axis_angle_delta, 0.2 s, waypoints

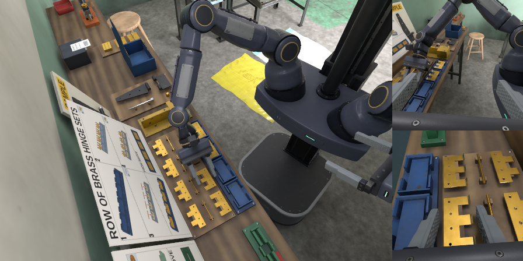R 565 -107 25, 24 74 -63, 95 -31 1, 50. L 383 174 301, -8 -95 -29, -99 9 -4, 110. Base. Camera 809 158 824, -37 -44 -82, -71 71 -6

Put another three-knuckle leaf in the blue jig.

right position: 0.0 0.0 -0.2; gripper: 3.7
left position: 0.0 0.0 0.0; rotation: -0.24 -0.97 -0.04 0.1
base: 0.0 0.0 0.0
